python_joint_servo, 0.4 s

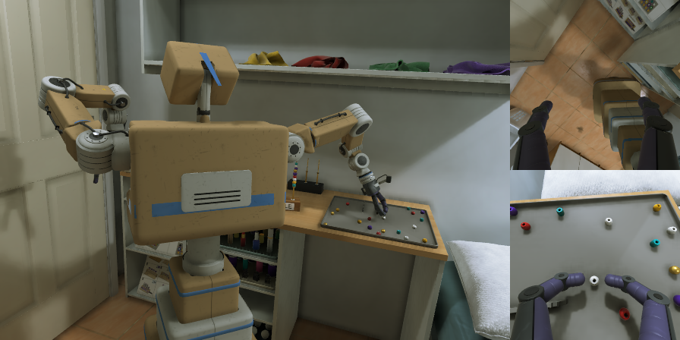R joints 5 111 -51 84 -67 1 -47, 36 -763 27, -46 -33 -82, -60 80 1, 26, tips 0 -22 130, 0 21 131. L joints 122 26 -106 98 -84 25 -110, 409 216 137, 0 0 -100, 0 -100 0, 126, tips 0 75 146, 0 -74 147. Torso joints 387. Base. Camera -936 276 521, 88 -41 -25, -41 -91 5
right.servo_j([0.083, 1.934, -0.891, 1.474, -1.176, 0.012, -0.820])
right.gripper.move(0.026)
right.move_thumb(0.000, -0.022, 0.130)
right.move_index(0.000, 0.021, 0.131)
left.servo_j([2.129, 0.445, -1.841, 1.702, -1.466, 0.435, -1.923])
left.gripper.move(0.126)
left.move_thumb(0.000, 0.075, 0.146)
left.move_index(0.000, -0.074, 0.147)
torso.move(0.387)
base.move(0.000, 0.000, 0.000)

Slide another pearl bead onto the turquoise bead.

right.servo_j([0.061, 1.886, -0.883, 1.448, -1.161, -0.017, -0.815])
